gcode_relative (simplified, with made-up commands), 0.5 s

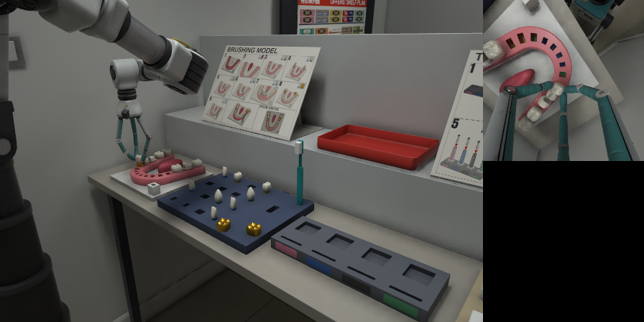R 518 25 53, 0 0 -100, 3 100 0, 16, tips 0 -29 201, 7 3 199, -6 3 199. Base. Camera -445 -721 466, 88 32 -36, 33 -94 -3

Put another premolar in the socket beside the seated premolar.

G91 G1 X0.3 Y-0.1 Z-11.9 A0.0 B0.0 C0.0 S1.6
